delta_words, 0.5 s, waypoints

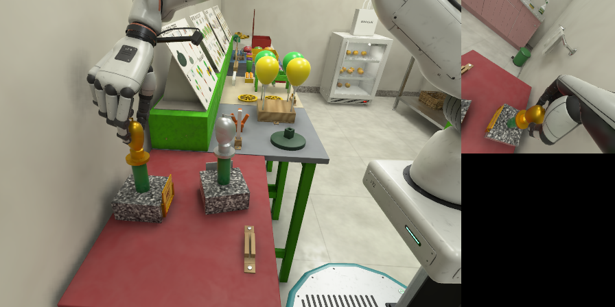R -212 277 544, -13 99 4, -23 1 -97, 22, tips 20 35 176, 22 95 177, 9 61 101, -14 57 89, -30 56 80. Base. Camera 506, 2 52 85, 100 -4 0

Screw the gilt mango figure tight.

R up 1 away 1 cw 41 tipleft 1 close 15t503517496i502485496m500500491r499502492l500502494 B500500500
